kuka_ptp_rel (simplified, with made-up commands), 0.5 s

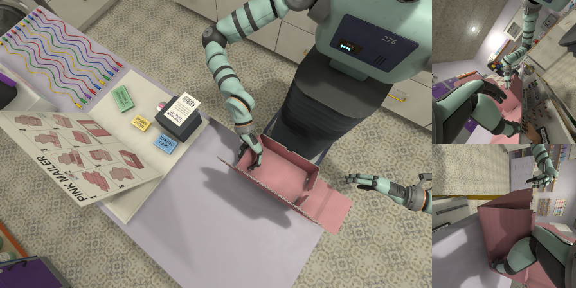R joints 48 52 -44 113 68 -51 -32, 532 -102 873, 67 3 -74, -4 100 0, 29, tips 12 20 105, 18 63 105, 3 59 105. L joints 10 43 6 119 125 -80 -29, 402 201 912, 17 -53 -83, -24 79 -56, 50, tips 12 -8 105, 18 -70 105, 3 -71 105. Torso joints 211. Base. Camera 698 -23 1591, -21 -26 -94, -61 79 -9

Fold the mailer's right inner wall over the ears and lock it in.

R: PTP_REL {A1 5.21, A2 1.60, A3 -1.34, A4 -0.31, A5 8.48, A6 -5.53, A7 3.50}
R: GRIP(0.0)
R: SET_thumb({thumb_x 2.8, thumb_y 26.9, thumb_z -10.9})
R: SET_index({index_x -1.1, index_y -17.6, index_z -4.8})
R: SET_middle({middle_x 0.8, middle_y -8.4, middle_z -3.9})
L: PTP_REL {A1 -0.43, A2 0.06, A3 0.33, A4 0.40, A5 0.19, A6 0.01, A7 -0.09}
L: GRIP(50.0)
